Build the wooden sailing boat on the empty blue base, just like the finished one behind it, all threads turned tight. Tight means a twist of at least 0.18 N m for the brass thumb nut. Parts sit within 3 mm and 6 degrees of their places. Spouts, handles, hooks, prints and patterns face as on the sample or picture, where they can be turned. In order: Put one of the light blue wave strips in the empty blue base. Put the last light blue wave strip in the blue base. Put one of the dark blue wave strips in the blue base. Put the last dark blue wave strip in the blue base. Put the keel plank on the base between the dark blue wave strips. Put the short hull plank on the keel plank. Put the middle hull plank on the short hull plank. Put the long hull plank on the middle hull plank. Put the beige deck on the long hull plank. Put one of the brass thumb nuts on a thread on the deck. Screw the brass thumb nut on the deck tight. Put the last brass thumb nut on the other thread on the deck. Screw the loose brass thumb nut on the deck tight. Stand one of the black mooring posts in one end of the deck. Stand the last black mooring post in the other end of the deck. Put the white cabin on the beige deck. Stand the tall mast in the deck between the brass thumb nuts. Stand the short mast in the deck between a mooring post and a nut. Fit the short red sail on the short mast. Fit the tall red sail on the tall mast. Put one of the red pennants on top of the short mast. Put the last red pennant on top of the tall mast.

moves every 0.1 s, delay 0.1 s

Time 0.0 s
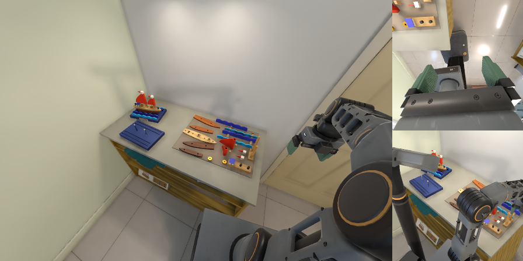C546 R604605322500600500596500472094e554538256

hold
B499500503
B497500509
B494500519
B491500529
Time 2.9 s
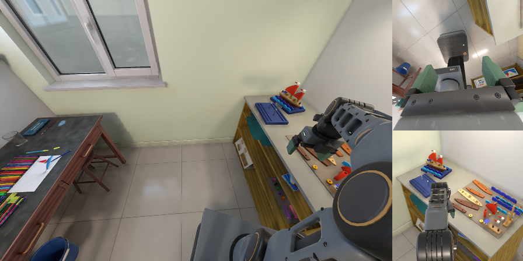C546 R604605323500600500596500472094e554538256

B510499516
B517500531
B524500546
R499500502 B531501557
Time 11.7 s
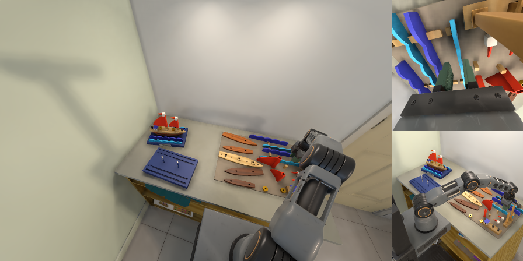C546 R650672360500600500473500404024e598589303

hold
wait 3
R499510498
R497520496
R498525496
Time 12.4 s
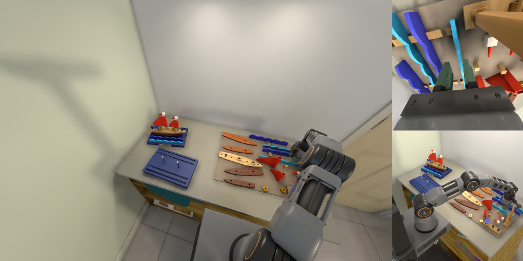C546 R649675359500600500473500404024e598590303

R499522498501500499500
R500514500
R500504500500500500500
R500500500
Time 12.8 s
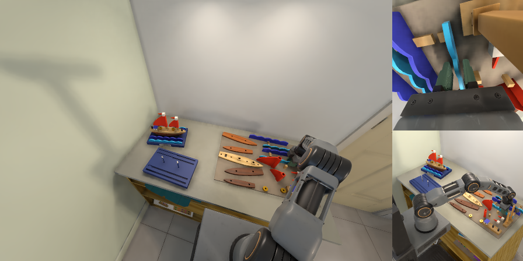C546 R649683359500600501473501404024e599592303

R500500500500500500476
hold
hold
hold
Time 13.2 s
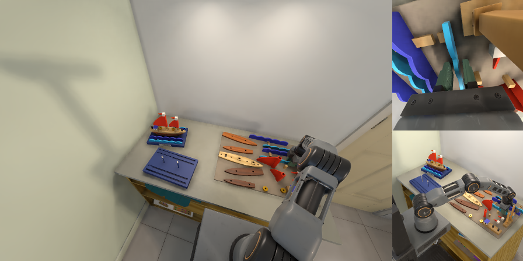C546 R649683359500600500473500404014e599593303

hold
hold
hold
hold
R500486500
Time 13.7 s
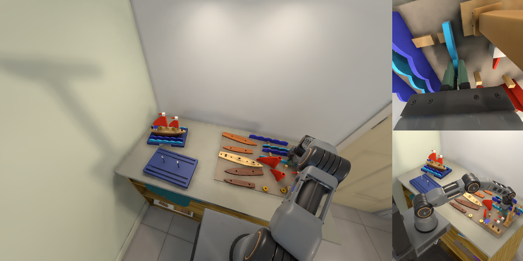C546 R649683359500600500473500404006e599593303

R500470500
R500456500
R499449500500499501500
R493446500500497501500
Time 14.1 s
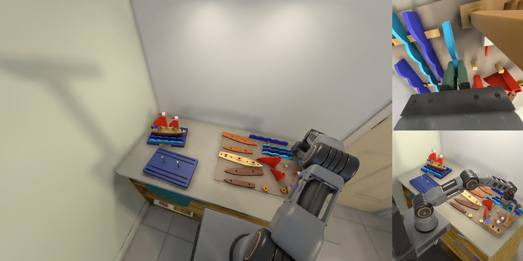C546 R649666359500600501474501404006e596583301

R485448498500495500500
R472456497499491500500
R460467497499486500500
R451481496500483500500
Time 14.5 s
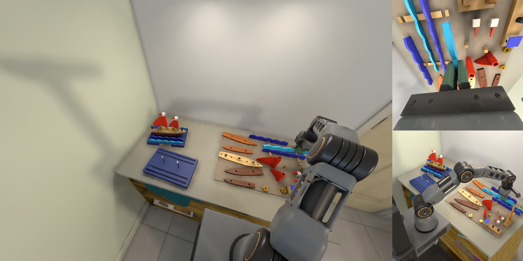C546 R637646358501600500487500401006e587567296

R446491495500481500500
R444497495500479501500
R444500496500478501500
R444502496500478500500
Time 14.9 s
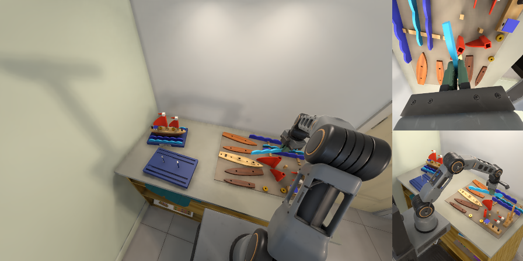C546 R614644356500600501518501402006e574556291

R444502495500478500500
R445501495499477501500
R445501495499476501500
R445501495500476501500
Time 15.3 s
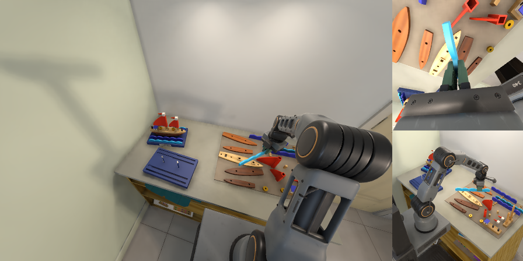C546 R589645353500600500551500414006e563550287

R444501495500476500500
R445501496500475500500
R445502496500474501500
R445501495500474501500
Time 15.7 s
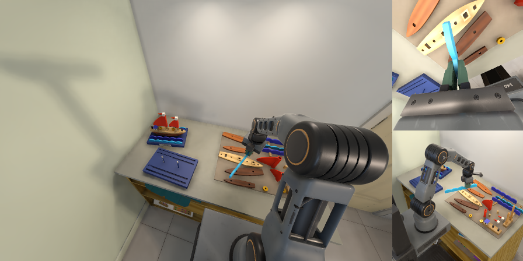C546 R565646351500600501579500439006e554546283

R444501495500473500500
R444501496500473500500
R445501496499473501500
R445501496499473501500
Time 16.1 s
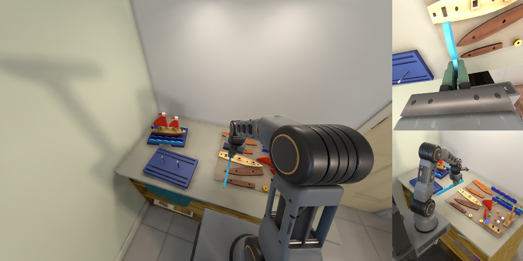C546 R544646350501600501595499470006e548545282

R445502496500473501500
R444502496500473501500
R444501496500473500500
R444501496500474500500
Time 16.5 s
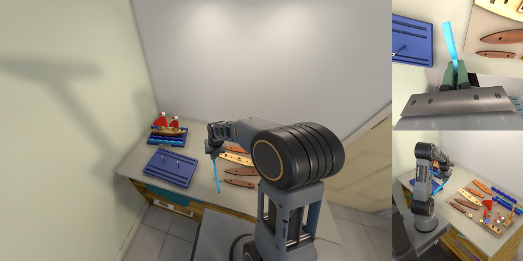C546 R516647347501600500599499516006e537546282

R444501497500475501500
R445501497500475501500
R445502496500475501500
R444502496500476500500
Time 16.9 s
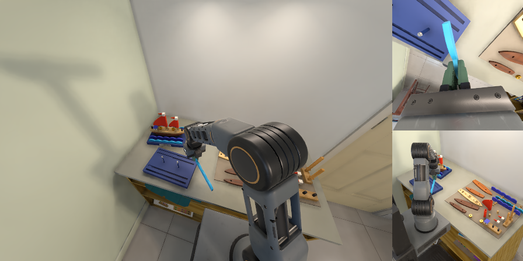C546 R495647346500600501588500548006e530549284

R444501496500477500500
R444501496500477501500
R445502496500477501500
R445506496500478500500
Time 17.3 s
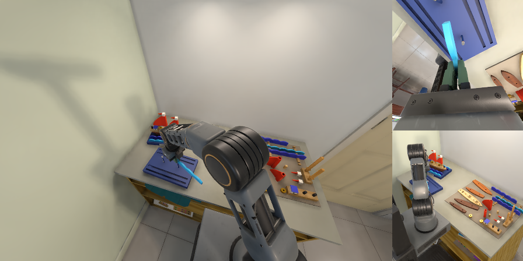C546 R468648343500600501562500578006e515556287

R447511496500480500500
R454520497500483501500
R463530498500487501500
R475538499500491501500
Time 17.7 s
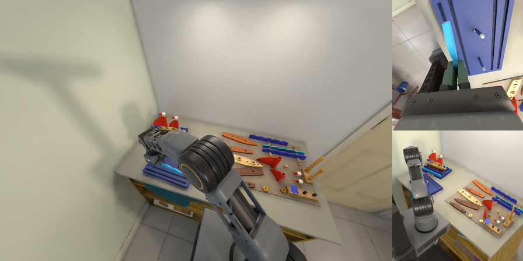C546 R449654342500600500541500591006e506565289

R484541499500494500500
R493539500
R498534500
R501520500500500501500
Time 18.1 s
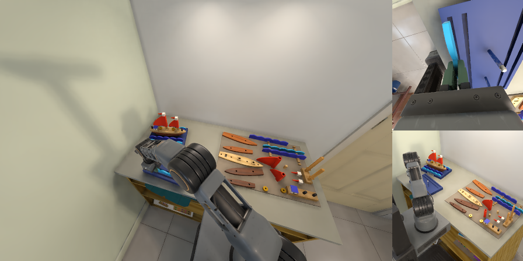C546 R443673341500600500535500594006e497578293

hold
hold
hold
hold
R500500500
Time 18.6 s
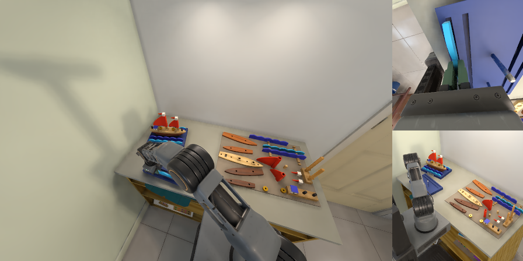C546 R443675341499600500534500594006e497579294

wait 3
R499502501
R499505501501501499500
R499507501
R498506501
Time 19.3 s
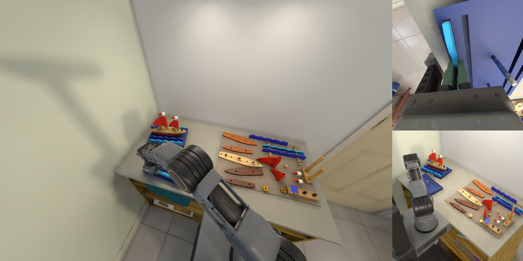C546 R443676342500600501535499594006e496581294

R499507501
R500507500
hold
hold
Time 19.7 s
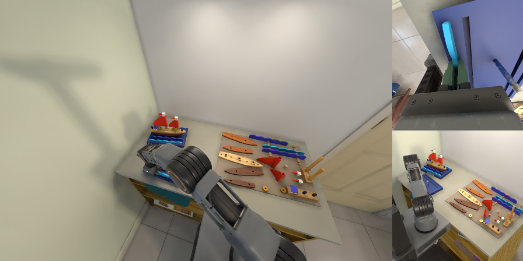C546 R442679342500600501535499594006e495582295

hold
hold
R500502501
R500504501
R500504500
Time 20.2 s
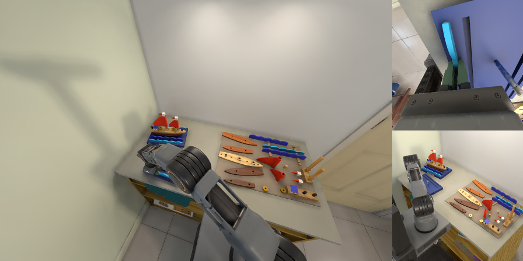C546 R442680342500600501535499594006e495583295

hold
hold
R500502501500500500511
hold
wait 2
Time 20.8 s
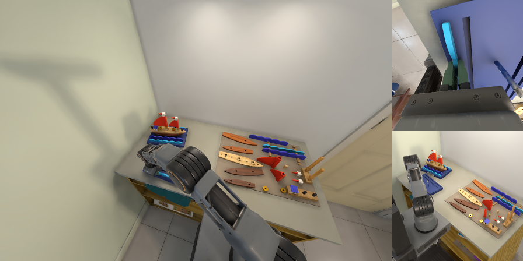C546 R442680342500600501535499594007e495583295

hold
hold
hold
hold
R500487499500500500506
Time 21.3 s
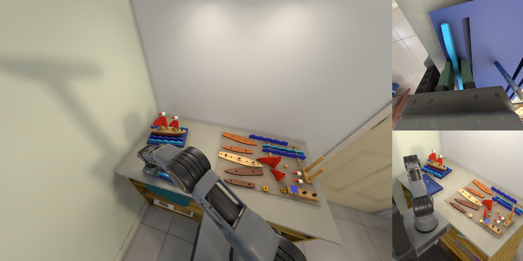C546 R442680342500600501535499594017e495583295

R501472500
R504459501
R509453502
R521455505500499500500
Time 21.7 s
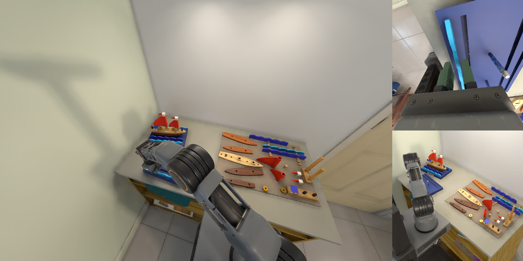C546 R444667342500600501535499594023e499574292

R533462507
R543475510500499501500
R549487511500498501500
R551496512
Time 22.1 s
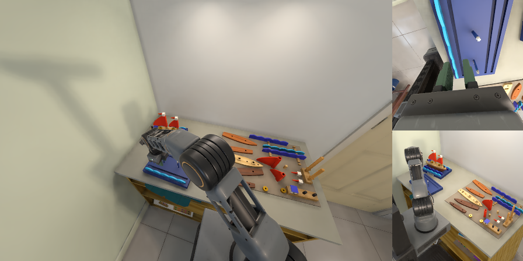C546 R459653346499600501533499594023e511561290

R552501512501499500500
R552503512
R553503512501500501500
R553503512
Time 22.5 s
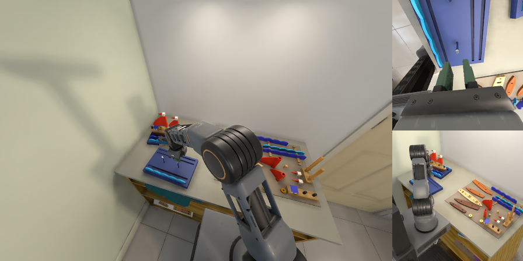C546 R482653351498600502532498595023e522556291

R552502512501501500500
R552502512
R552503512501501500500
R552503512502502500500
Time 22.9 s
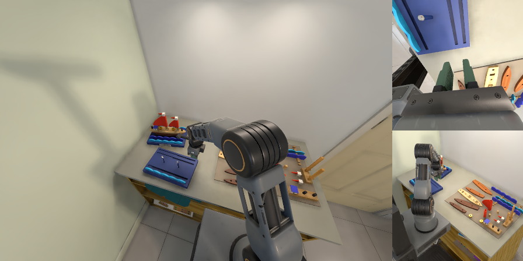C546 R505655356497600503533498594023e532553292

R552503512
R552503512501502499500
R552503513501502499500
R552503512502501499500
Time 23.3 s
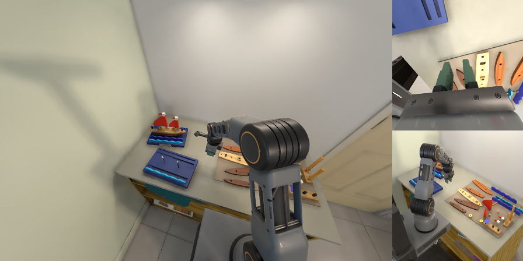C546 R528656361497600506536496593023e541553294

R552502512502501499500
R552502512501502499500
R552503513501502499500
R552503513
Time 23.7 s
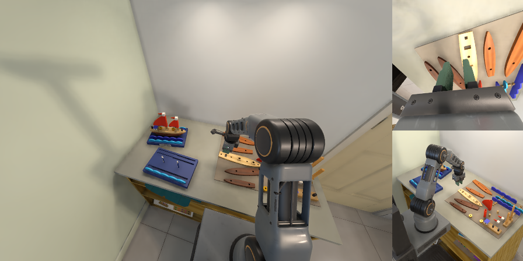C546 R550657367498600508537494592023e551555297

R552503512502500499500
R552503512
R552503513501500499500
R552503513501499498500
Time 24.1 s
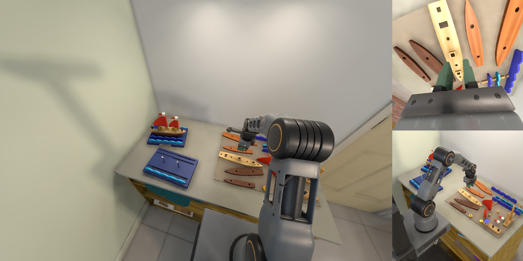C546 R571658371499600509538492592023e558558300

R552503512502499498500
R552503512502499498500
R553503512501498498500
R552503512501497498500
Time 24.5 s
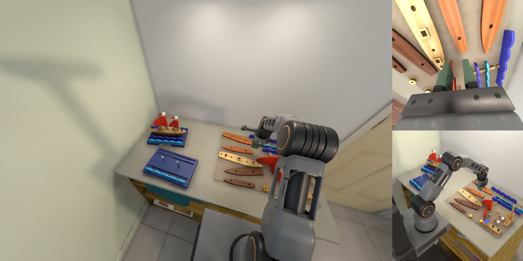C546 R596660377501599511536489593023e571567305

R552503513501497498500
R552503513501497498500
R552504513501496498500
R551506512501496498500
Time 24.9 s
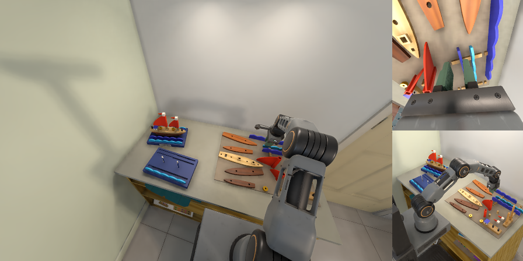C546 R619661383503599512531487594023e582580309

R546511511501496498500
R531520508
R515525504
R504517502
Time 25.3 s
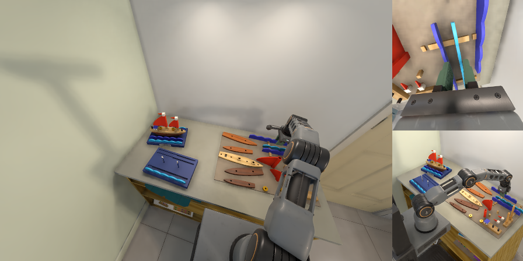C546 R636667386504599513526486596023e590597312

hold
R500500500
hold
hold
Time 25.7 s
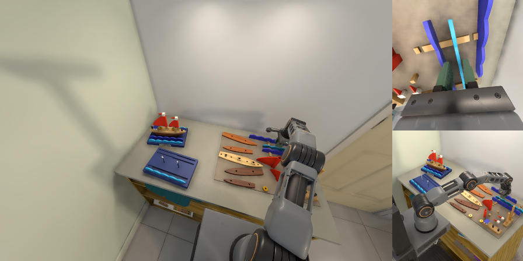C546 R637670387504599514526486595023e590597312

hold
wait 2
R501508503
R502515505
R502520504
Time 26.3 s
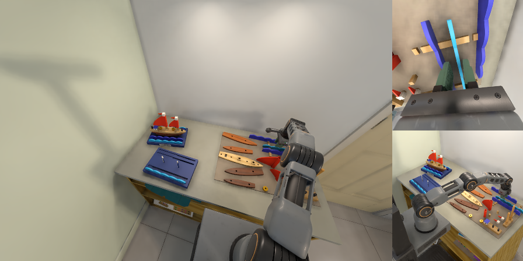C546 R637672387504599513526486595023e590599312

R501520501
R500520500
R500517500
R500510500
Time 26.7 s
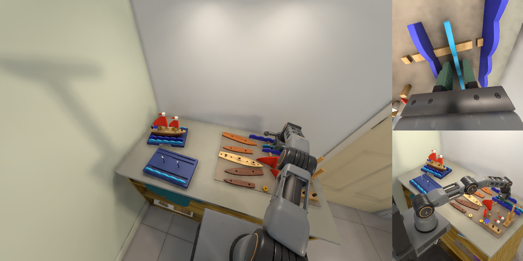C546 R637682388504599513526486595023e591608313

R500503500
hold
R500500500500500500476
hold
hold
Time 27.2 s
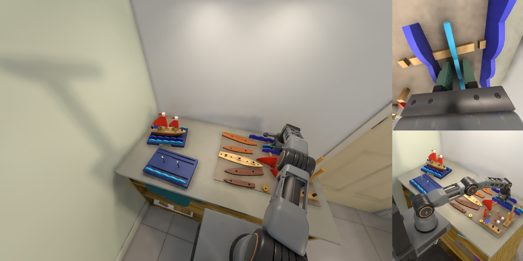C546 R637683388504599514526486595020e591609313

hold
hold
hold
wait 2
R499486500
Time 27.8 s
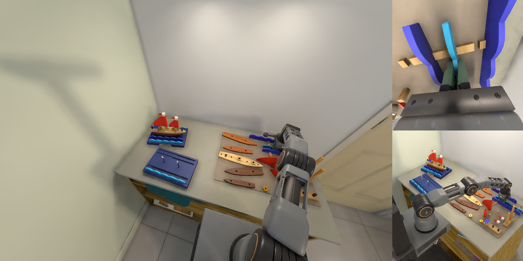C546 R637683388504599514526486595006e591609313

R497471500
R488460499
R477459498499501501500
R463469498499502502500
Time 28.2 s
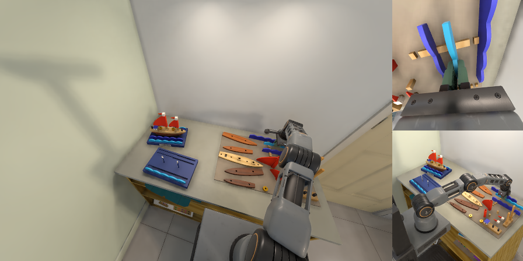C546 R634670388504599514527486595006e588594312

R451483497499502502500
R446493497499502501500
R445496497499502501500
R445498496498502502500
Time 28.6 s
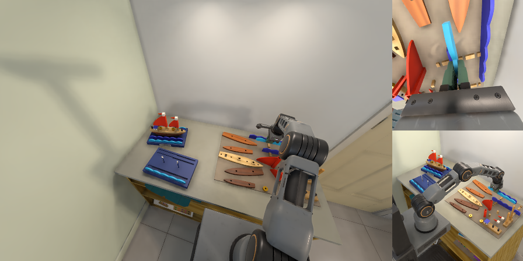C546 R616663387503599513530487595006e580581311

R445499496
R445499497499501502500
R445499497499501502500
R445499496498500501500
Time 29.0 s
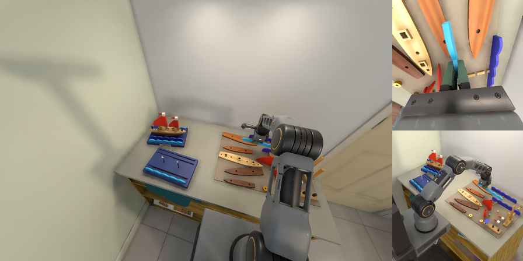C546 R589663385500599511532490594006e566570309

R445498496498500501500
R446498497
R446499497499500501500
R445499497498499501500
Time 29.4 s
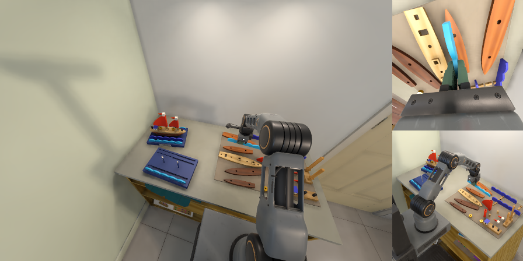C546 R565662384499600509533492594006e554567309

R446499497
R446499497499499501500
R446498496499499501500
R446498496498499501500
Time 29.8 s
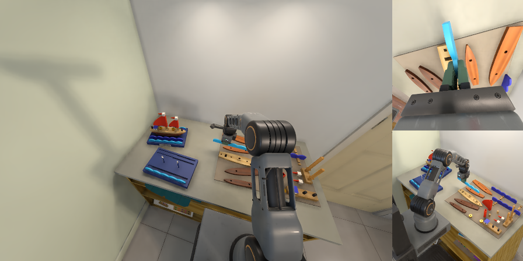C546 R544662383499600507532494595006e546566308

R445499497
R445499497499500500500
R446499497499500500500
R446499497499500500500
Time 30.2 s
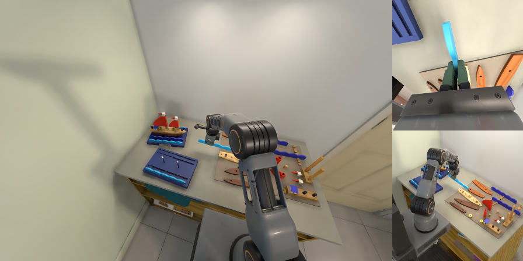C546 R516661381498600505531496595006e533568308

R446499497498500500500
R445499497
R446499497499500500500
R446499497499501500500
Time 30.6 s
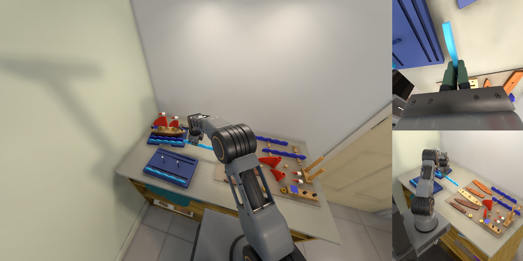C546 R492661379499600502531498595006e521574308

R446499497499501500500
R446501497499501500500
R448505497499502500500
R456517497500502499500
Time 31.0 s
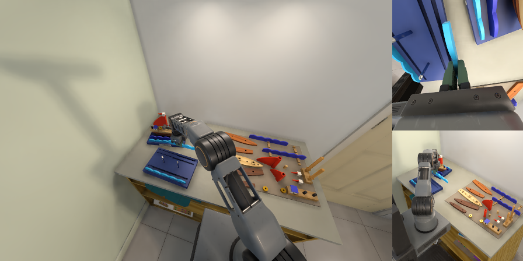C546 R469661378500600501533500594006e509586309

R466528498
R480533499500501500500
R492531500
R498520501
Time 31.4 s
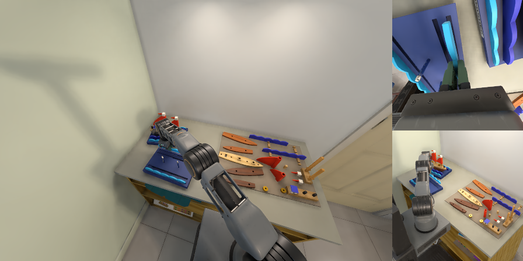C546 R456673377501600500535499594006e503602310

hold
hold
hold
hold
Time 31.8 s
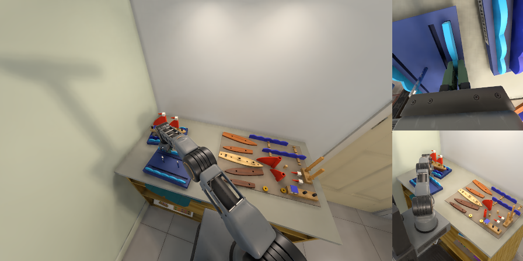C546 R456676377500600501535499594006e503603311

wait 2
R501502499
R501505499
R500506500
R500506500
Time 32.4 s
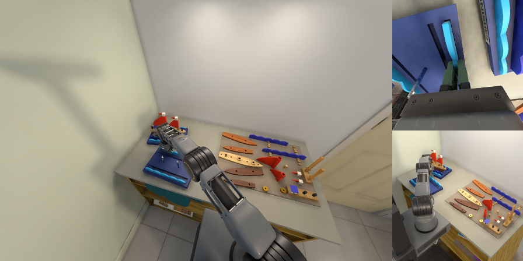C546 R456677377500600501535499594006e503604311

R500504500
hold
hold
hold
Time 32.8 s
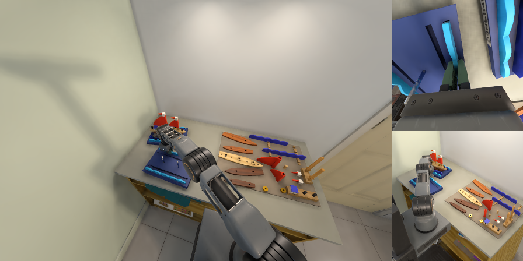C546 R456679377500600501535499594006e503605311

R500502500
R500504500
hold
R501501500
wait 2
